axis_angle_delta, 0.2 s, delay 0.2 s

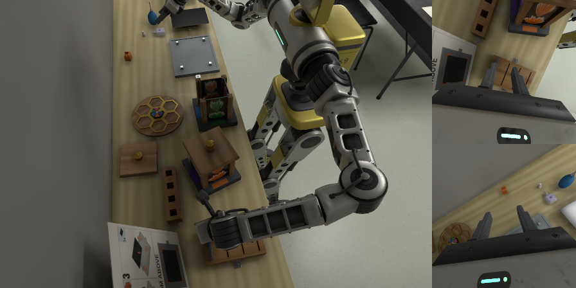R 469 -450 256, 67 -24 -71, -34 -94 0, 54. L 407 447 188, 7 -40 -91, -99 -17 0, 32. Base. Camera 442 687 972, -10 -53 -84, -98 19 -1

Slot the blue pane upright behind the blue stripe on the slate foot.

right position: 0.0 0.0 0.0
left position: 2.0 2.4 -4.8; rotation: 0.01 0.00 -1.00 9.8
base: 0.0 0.0 0.0
